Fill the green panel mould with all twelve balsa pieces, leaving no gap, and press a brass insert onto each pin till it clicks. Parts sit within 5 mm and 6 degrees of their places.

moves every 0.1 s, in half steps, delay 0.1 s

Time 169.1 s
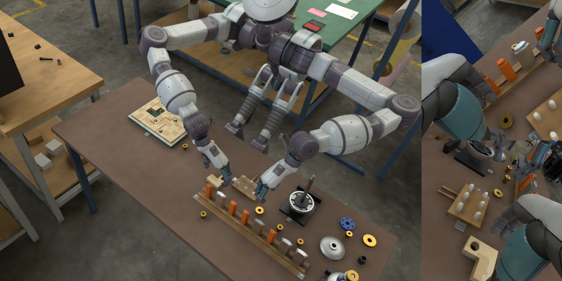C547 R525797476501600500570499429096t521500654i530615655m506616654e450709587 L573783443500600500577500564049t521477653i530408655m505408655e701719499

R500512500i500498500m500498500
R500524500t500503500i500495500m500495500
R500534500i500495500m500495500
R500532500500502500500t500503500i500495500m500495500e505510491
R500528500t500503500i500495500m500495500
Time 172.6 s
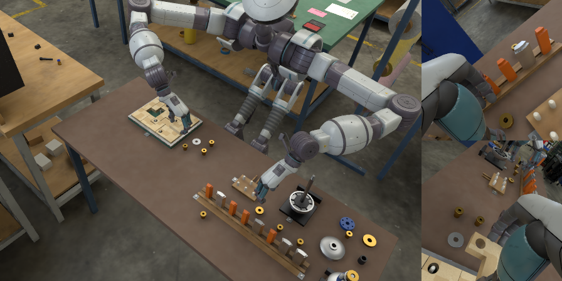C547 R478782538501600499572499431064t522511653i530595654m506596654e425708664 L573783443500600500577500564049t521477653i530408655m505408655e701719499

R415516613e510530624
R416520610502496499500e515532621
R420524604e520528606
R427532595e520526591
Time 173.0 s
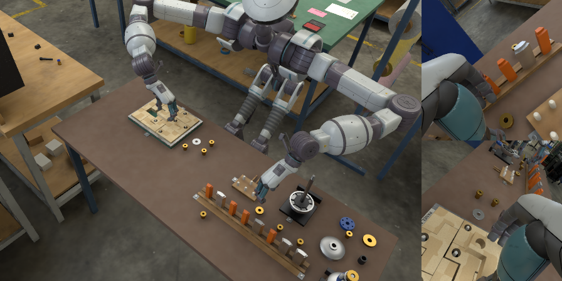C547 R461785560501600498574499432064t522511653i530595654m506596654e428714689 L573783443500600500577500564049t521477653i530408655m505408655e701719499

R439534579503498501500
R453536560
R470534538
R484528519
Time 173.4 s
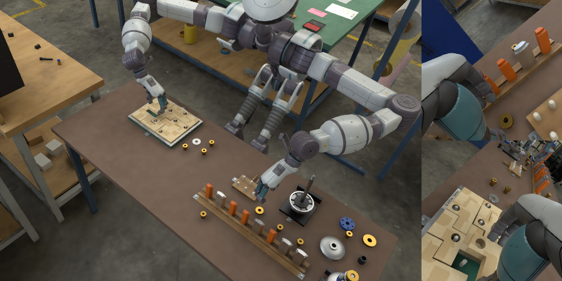C547 R450792575500600499574499433064t522511653i530595654m506596654e432719701 L573783443500600500577500564049t521477653i530408655m505408655e701719499

R492518507
hold
hold
hold
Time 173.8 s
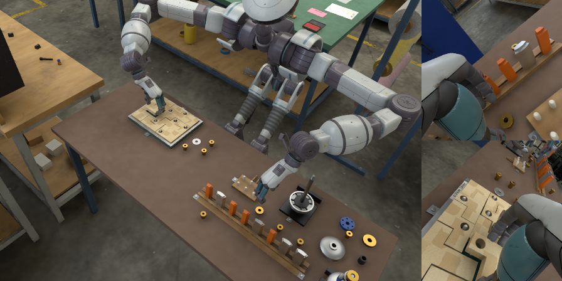C547 R448795577500600500574500433064t522511653i530595654m506596654e432719701 L573783443500600500577500564049t521477653i530408655m505408655e701719499

R500508500
R500514500
R500518500
R500516500
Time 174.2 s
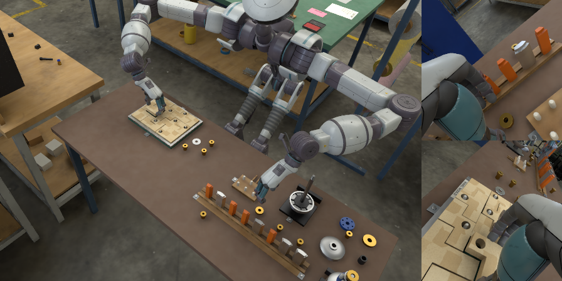C547 R448797577500600500574500433064t522511653i530595654m506596654e432720701 L573783443500600500577500564049t521477653i530408655m505408655e701719499

R500512500
hold
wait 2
Rt500507500i500496500m500497500
Rt499500500i500499500m500499500
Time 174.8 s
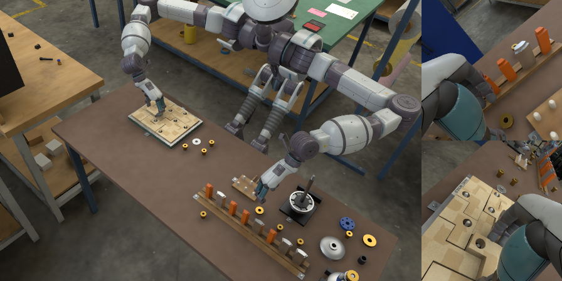C547 R448799577500600500574500433064t522511653i530595654m506596654e432720701 L573783443500600500577500564049t521477653i530408655m505408655e701719499

Rt500499500i500501500m500501500
hold
Rt501500500i500501500m500501500
Rt500499500i500501500m500501500
Rt500495500i500505500m500505500
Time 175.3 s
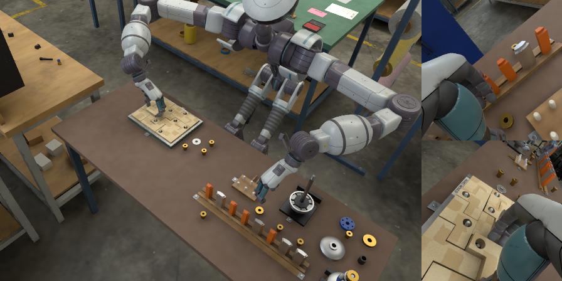C547 R448799577500600500574500433068t522509653i530597655m506598655e432720701 L573783443500600500577500564049t521477653i530408655m505408655e701719499

Rt500494500i500511500m500510500
R500498500t500497500
R500494500t500501500
R500490500t500503500
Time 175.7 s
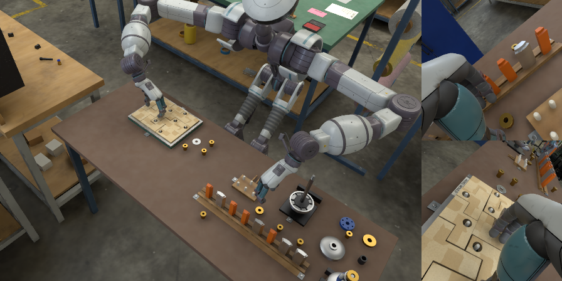C547 R448798577500600500574500433083t522504653i530607655m506607655e432720701 L573783443500600500577500564049t521477653i530408655m505408655e701719499

R500488500t500503500
Rt499503500
hold
hold
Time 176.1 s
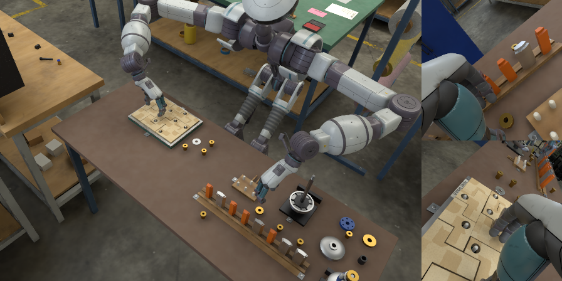C547 R448797577500600500574500433079t521508653i530608655m506607655e432720701 L573783443500600500577500564049t521477653i530408655m505408655e701719499

R499492503500502500500 L504494494500498500500t500498500i500503500m500502500
R494480507500504500500 L509486485500492500500t500497500m500501500
R480466519500514500500e511488532 L524480469500482500500t501490498i500507498m501503499
R466458533500524500500 L539478452500472500500t500498500i500501500m500502500
R448452552500538500500 L558480431500460500500i500499500
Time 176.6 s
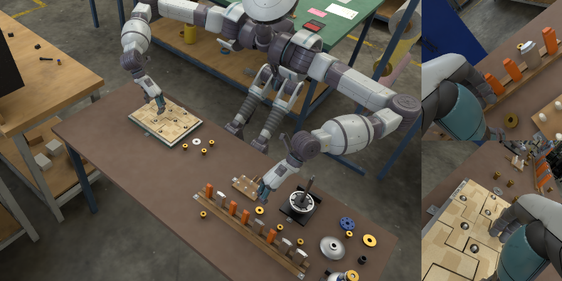C547 R445792579500600500570500429079t521508653i530608655m506607655e434719707 L576780439500600500571500570039t522471652i530413654m506410654e702719500

R434454566500548500500 L573482420500450500500
R425458574500556500500 L585486418500442500500
R423464575500556500500 L594492423499440498500
R429476568500552500500 L601496430499438498500
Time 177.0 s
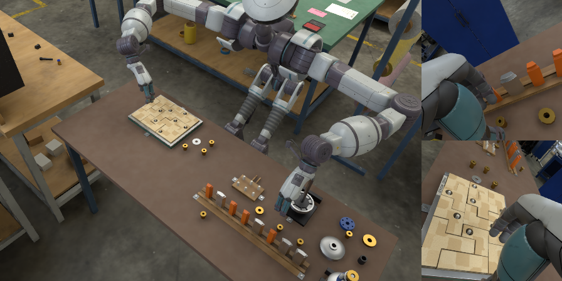C547 R432783592500600500542500409079t521508653i530608655m506607655e444722726 L591777424499600500543500590042t521473653i530411655m505411654e705721502

R437484558500546500500 L604502438499438498500
R450498547503536501500 L607504450499438498500
R461506537503528501500 L613510458498438496500
R477514522501516502500 L618514471498438496500
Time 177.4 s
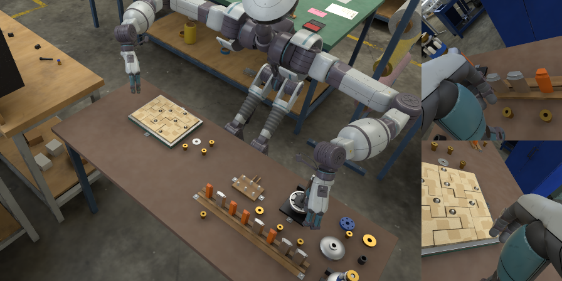C547 R420781603500600500514500401079t521508653i530608655m506607655e451725735 L612777412499600501502499600042t521473653i530411655m505411654e709723506

R487516512500508500500 L622520480499438498500
R497510503 L622528493499440498500
Re500498500 L619536501499442498500e524520527
L607544508501450497500e520520527
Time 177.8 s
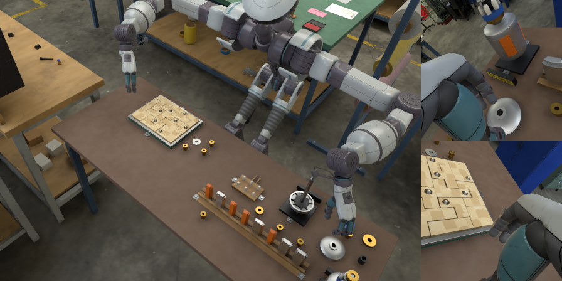C547 R418783606501600500508500400079t521508653i530608655m506607655e452725737 L636781409499600500461500592042t521473653i530411655m505411654e714726511

Re503504501 L591548510501458497500e518518523
L562550509501470497500e511512517
L541550509501482497500
L517536504499492498500
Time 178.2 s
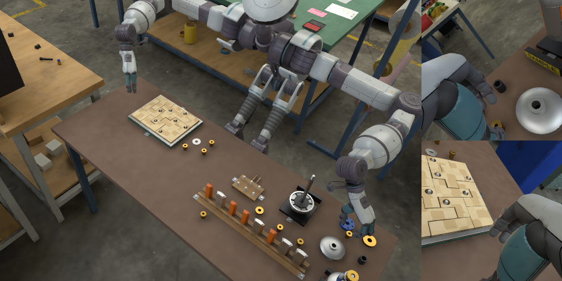C547 R418783606500600500508500400079t521508653i530608655m506607655e452726737 L653791411499600500438500578042t521473653i530411655m505411654e717729515

L508528503
L501514502
hold
hold
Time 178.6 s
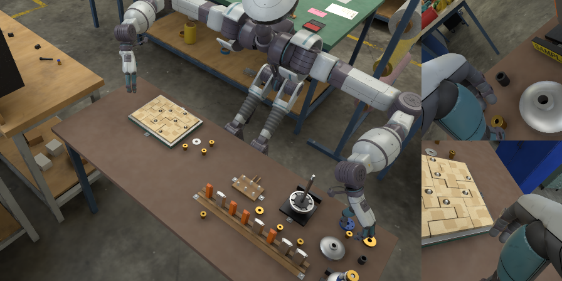C547 R418783606500600500508500400079t521508653i530608655m506607655e452726737 L654795411500600500436500577042t521473653i530411655m505411654e718729515

hold
L503512501t500497500i500503500m500504500
L505522502t500495500i500505500m500505500
L505532502i500505500m500505500
L503532501t500496500i500505500m500505500
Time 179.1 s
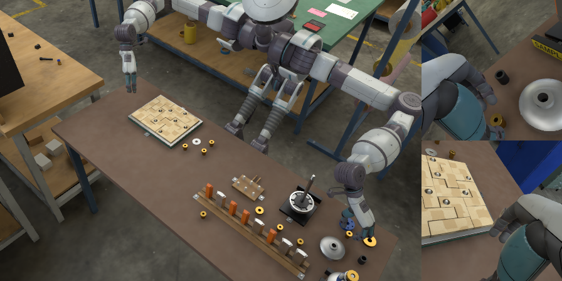C547 R418783606500600500508500400079t521508653i530608655m506607655e452726737 L655798412500600500436500577034t522469653i530415655m505415654e718729515

L501526502500498500500t500496500i500505500m500505500
L500516500t500496500i500505500m500505500
L500508500t500496500i500505500m500505500
Lt500496500i500505500m500505500
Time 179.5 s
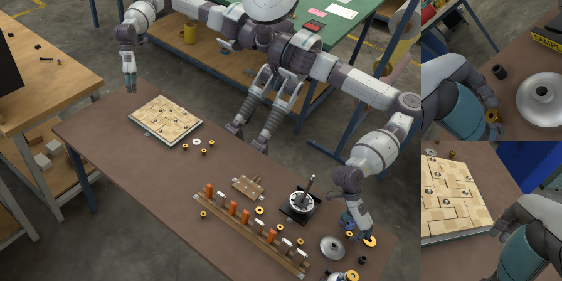C547 R418783606500600500508500400079t521508653i530608655m506607655e452726737 L655803412500600500436500577024t522465653i530421655m505421655e717729515

Lt500496500i500505500m500505500
Lt500496500i500505500m500505500
Lt500499500i500501500m500501500
Lt500495499i500503499m501501499
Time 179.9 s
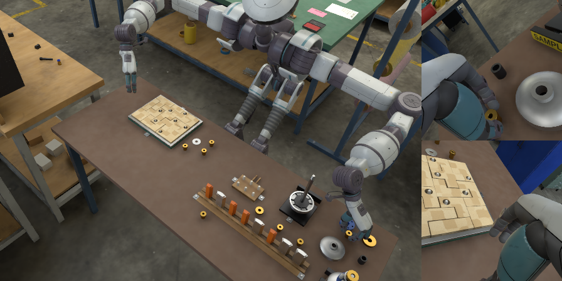C547 R418783606500600500508500400079t521508653i530608655m506607655e452726737 L655803412500600500436500577017t522462654i530425655m505426655e717729515

Lt500491497i500505498m501502498
Lt500490497i500506498
Lt501490498i500507498m500504499
Lm500505499
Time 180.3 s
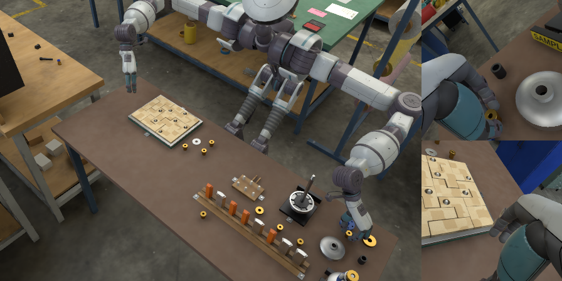C547 R418783606500600500508500400079t521508653i530608655m506607655e452726737 L655803412500600500436500577015t521461653i530426655m506425654e717729515

Lt501491498
L500494500
L500482500
L500460500
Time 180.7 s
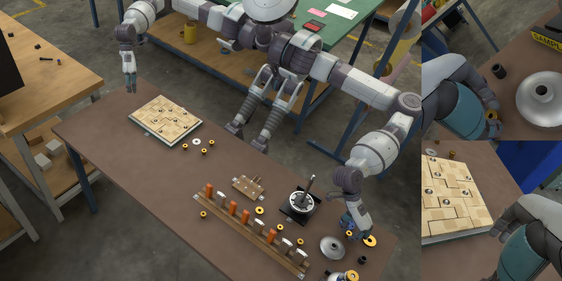C547 R418783606500600500508500400079t521508653i530608655m506607655e452726737 L655802412500600500436500577015t521461653i530426655m506426655e717729515

L498434501
L490410502
L473392502500502500500
L447390509500504500500
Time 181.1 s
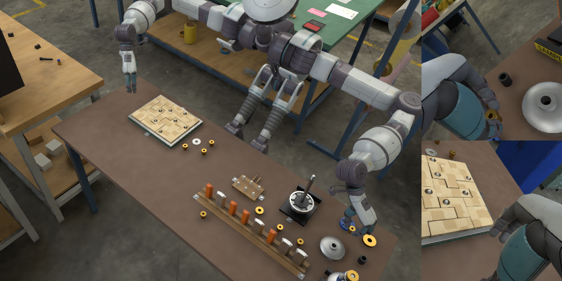C547 R418783606500600500508500400079t521508653i530608655m506607655e452726737 L654788412500600499436500577015t521461653i530426655m506426655e718728515

L417398515502506499500
L394416522502506499500
L377432527502508499500
Re498500501 L370448532502508499500e440456443
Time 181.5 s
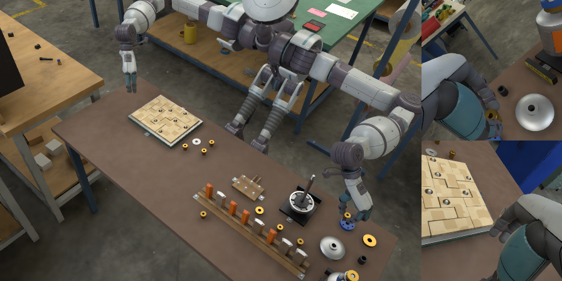C547 R418783606500600500508500400079t521508653i530608655m506607655e452726737 L637769415500600499439500579015t521461653i530426655m506426655e710723507

L366460536500510500500e433452441
L365468540500508500500t502490497e432448446
L366480547502510499500e425456444
L367484550502510499500e422456448
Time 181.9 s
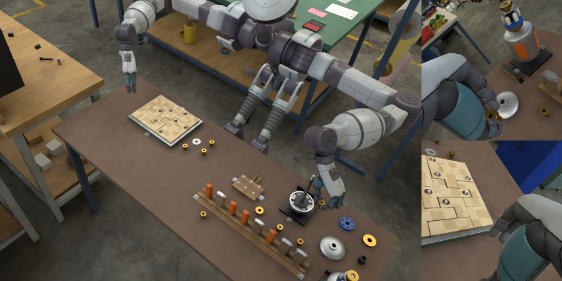C547 R418783606500600500508500400079t521508653i530608655m506607655e452726737 L610762423500600499443500582014t522461653i530426655m506426655e696713495

L369490556502510499500e419456451
L371494560500510500500e416458454
L371496564501510502500e411462457
L374502571501510502500e408464460
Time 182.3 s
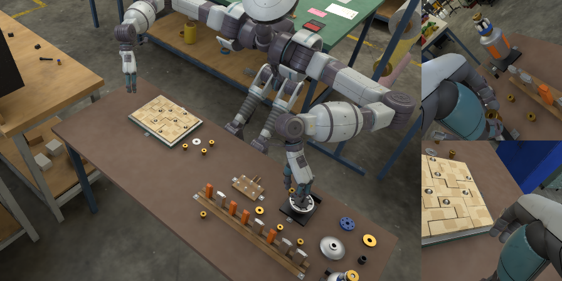C547 R418783606500600500508500400079t521508653i530608655m506607655e452726737 L584759434500600499450501586014t522461653i530426655m506426655e679705486

L379504574501510502500
L380506577500510500500
L385512582502510499500e392476469
L386514586503510501500e394474474
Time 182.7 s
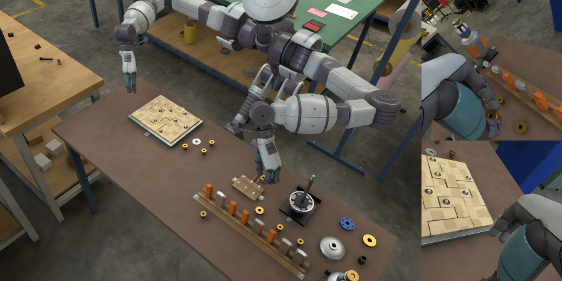C547 R418783606500600500508500400079t521508653i530608655m506607655e452726737 L559761449500600499456501590014t522461653i530426655m506426655e659700479

L392514590503510501500e392478479
L396516595501510502500e387484484
L400520599500510500500e383488488
L402522603500510500500e380470497
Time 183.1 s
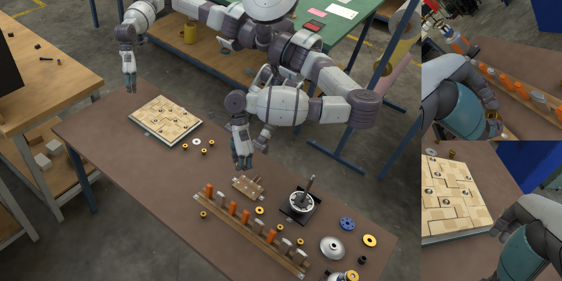C547 R418783606500600500508500400079t521508653i530608655m506607655e452726737 L537764468500600499462500592014t522461653i530426655m506426655e636696475

L407522605503510501500e376462508
L410522608501510502500e379470511
L416526612501510502500e376472519
L422530614502510499500e373464528
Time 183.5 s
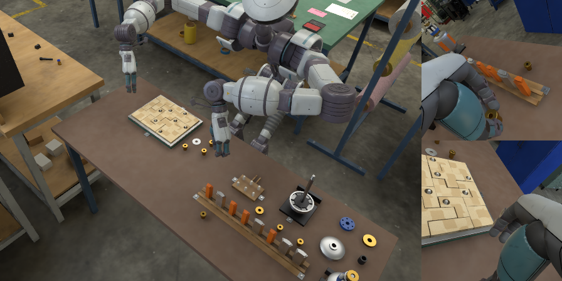C547 R418783606500600500508500400079t521508653i530608655m506607655e452726737 L518769489499600499468501595014t522461653i530426655m506426655e611689477

L424530615502508499500e373474533
L428532618500508500500e375498532
L432534619501508502500e380512534
L435536620501510502500e380504545
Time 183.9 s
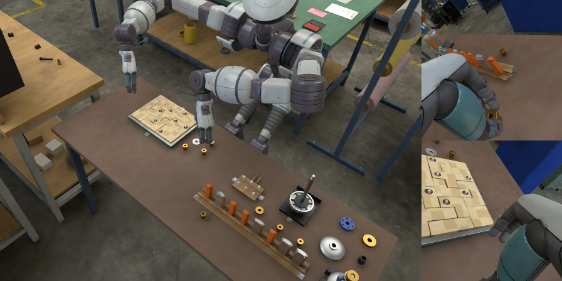C547 R418783606500600500508500400079t521508653i530608655m506607655e452726737 L503775513500600499474501597014t522461653i530426655m506426655e585687484

L439538620503510501500e379482563
L446540617502508499500e384488565
L452538610500508500500e398508557
L463538593e415526546
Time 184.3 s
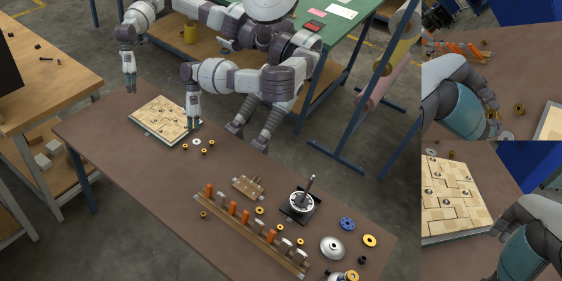C547 R418783606500600500508500400079t521508653i530608655m506607655e452726737 L491783537500600499480500598014t522461653i530426655m506426655e562686496

L472538570501506502500e435526537
L482532546
L492526527
L496516512
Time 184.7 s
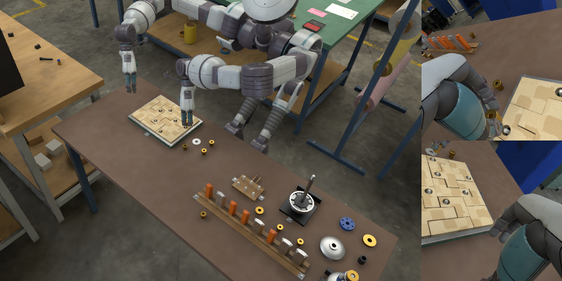C547 R418783606500600500508500400079t521508653i530608655m506607655e452726737 L486790550499600499483501599014t522461653i530426655m506426655e552691502

hold
L500500500502500499500
hold
hold
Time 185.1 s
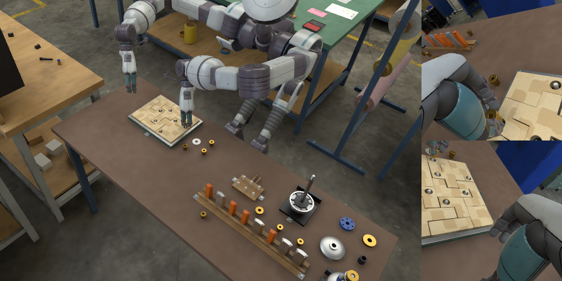C547 R418783606500600500508500400079t521508653i530608655m506607655e452726737 L486792551499600500483500599014t522461653i530426655m506426655e551691502

L500506500498500501500
L503510501
L503514501499500503500
L502514499
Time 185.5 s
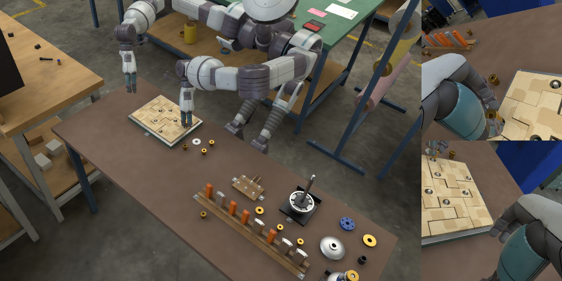C547 R418783606500600500508500400079t521508653i530608655m506607655e452726737 L486793551499600499483501599014t522461653i530426655m506426655e551692502

L500516500
L500516500
L500516500
L500514500
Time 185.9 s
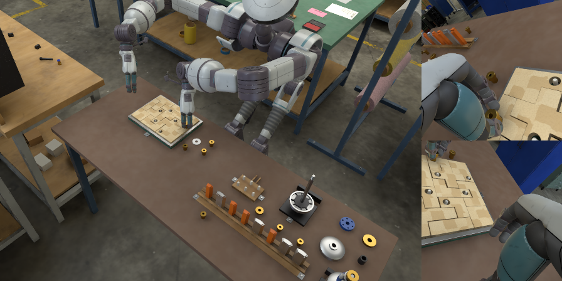C547 R418783606500600500508500400079t521508653i530608655m506607655e452726737 L486796551498600499483500599014t522461653i530426655m506426655e550695502

L500508500
hold
hold
L500500500t501493498i499505498m500503498
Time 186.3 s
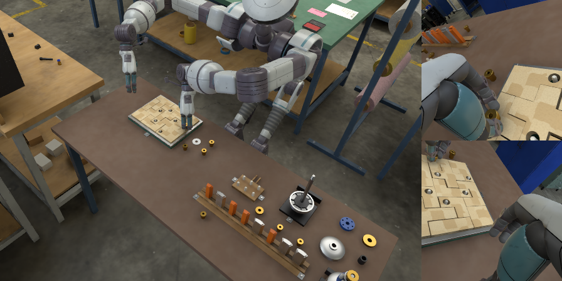C547 R418783606500600500508500400079t521508653i530608655m506607655e452726737 L486798551498600499483500599014t522461653i530426655m506426655e550695502

Lt500498500i500502500m500501500
Lt500501500i500499500m500499500
hold
L500500500i500499500m500499500
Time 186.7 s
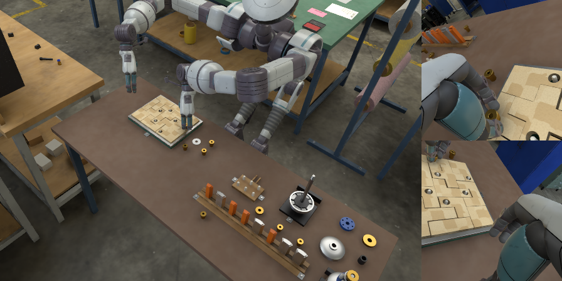C547 R418783606500600500508500400079t521508653i530608655m506607655e452726737 L486798551498600499483500599017t522463653i530425655m506425655e550696502

L500498500t500501500i500499500m500499500
L500490500t500503500i500497500m500497500
L500482500t500507500i500492500m500491500e503482503
L500476504t500509500i500490500m500489500
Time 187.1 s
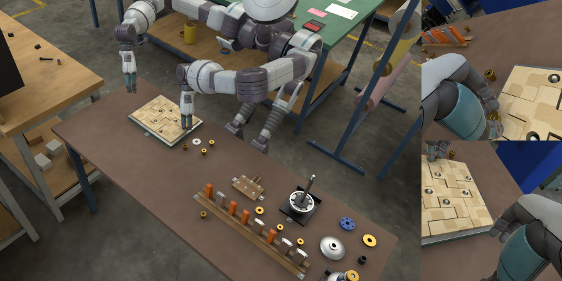C547 R418783606500600500508500400079t521508653i530608655m506607655e452726737 L486797551498600499483500599022t522465653i530422655m506423655e550694502

L501478513i500492500
L504486526t500502500
L506496536501500497500
L506504534
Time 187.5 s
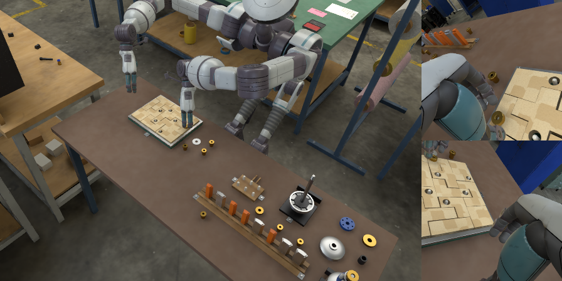C547 R418783606500600500508500400079t521508653i530608655m506607655e452726737 L487793554498600499483500599038t522472653i530413655m506413655e549692504

L502508525
L501516513t499500500
L502524504
L500528500
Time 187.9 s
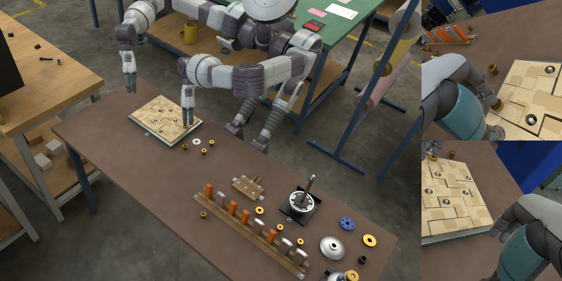C547 R418783606500600500508500400079t521508653i530608655m506607655e452726737 L487795559499600500483500599038t522471653i530413655m506413655e546695506

L500528500
L500534500e494516500
L500538500e493516503
Li500498501e496518500
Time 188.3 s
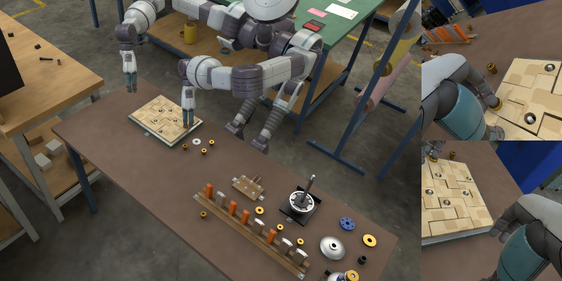C547 R418782606500600500508500400079t521508653i530608655m506607655e452726737 L487797558498600497483503598037t521472653i530415654m506413655e545695507

Li500497502
Li500496502
hold
Li500495502
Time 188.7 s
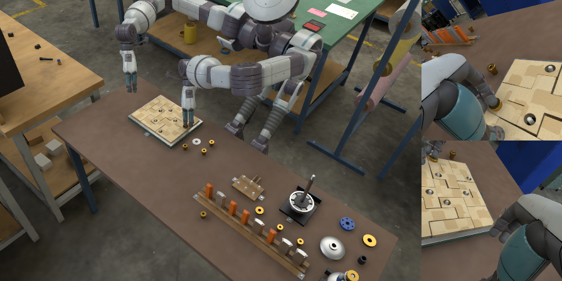C547 R418782606500600500508500400079t521508653i530608655m506607655e452726737 L487797558497600495482504598037t521472653i530415653m506413655e544694508

L500520500507500497500t500502500i500492503m500498500
L500492500504500498500i500491503
L500468489502500499500i500491502
L503448475
L511440448i500502499e554456469
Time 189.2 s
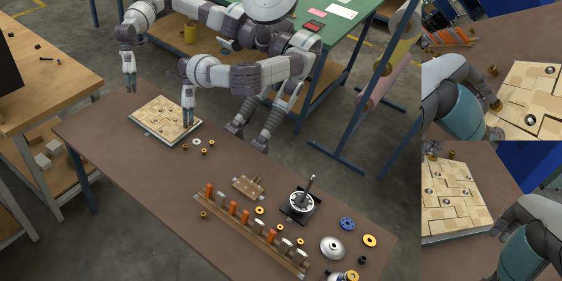C547 R417783606501600500508500400079t521508653i530608655m506607655e452726737 L487793557497600495483504598044t521473653i530407656m505411655e547691506

L516442418i500504499
L519450388i500504499
L521460372e603472440
L523468365502500499500e606478443
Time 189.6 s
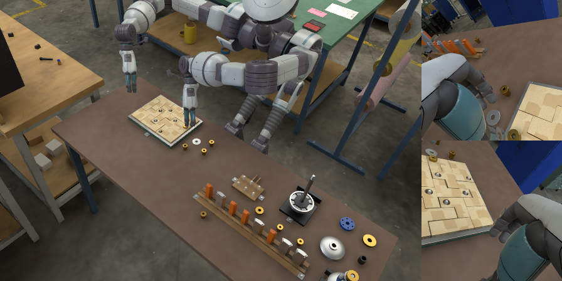C547 R418783606500600500508500400079t521508653i530608655m506607655e452726737 L490782540498600496482503598042t521473653i530410655m505411655e564684496

L524472365e606484448
L524478365e602492454
L524482363500500500500e598496460
L523488361e591504465
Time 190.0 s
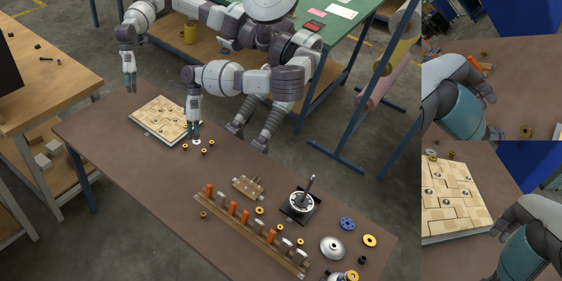C547 R418783606500600500508500400079t521508653i530608655m506607655e452726737 L495777513498600497483502598042t521473653i530411655m505411655e585682486

L523490361500500500500e587508469
L524494363500500500500e578510474
L524496363500500500500e571510479
L523500361e564512482
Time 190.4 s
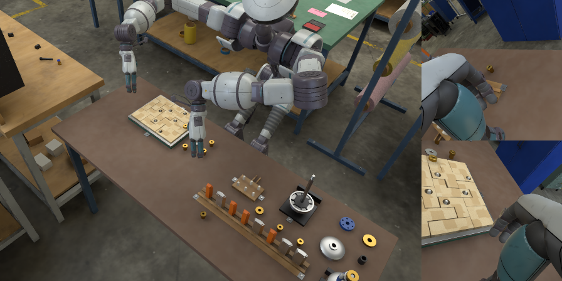C547 R418783606500600500508500400079t521508653i530608655m506607655e452726737 L500775485499600499483501598042t521473653i530411655m505411655e601683481

L523504361500500500500e556518484
L521508362e548522485
L522514363e538526487
L521524368500500500500e530528488
